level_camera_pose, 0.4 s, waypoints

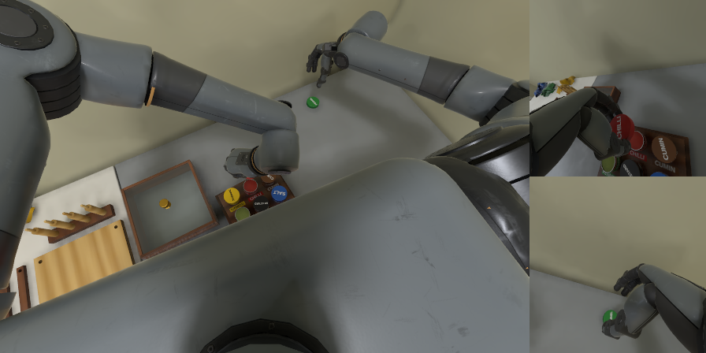R 169 571 581, -18 97 -15, -23 10 97, 59, tips 17 9 124, 27 84 125, 6 84 125, -13 40 66. L -45 579 245, 10 99 2, 95 -9 -31, 43, tips 17 -17 124, 26 -77 125, 6 -75 124, -14 -43 56. Base. Head -23 69. Camera 748, 0 93 36, 100 0 0
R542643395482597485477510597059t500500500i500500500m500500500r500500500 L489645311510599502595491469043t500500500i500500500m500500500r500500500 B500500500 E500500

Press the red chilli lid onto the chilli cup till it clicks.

R549654402500600500481500598058m500501500 L489656309499600501591502459028t504463489i498520496m500517495r500500499
